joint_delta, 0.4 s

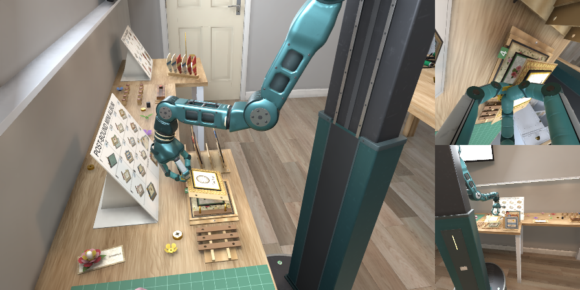R joints 39 14 77 6 -78 164, 348 -216 83, -38 19 -90, -84 34 43, 0, tips 0 -5 150, 6 4 134, -6 3 134. Torso joints 806. Base. Camera 607 582 709, -36 -78 -52, -91 42 1

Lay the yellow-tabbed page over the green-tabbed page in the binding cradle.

R479597254449525526502t500519486i488493490m512493490 B500500500
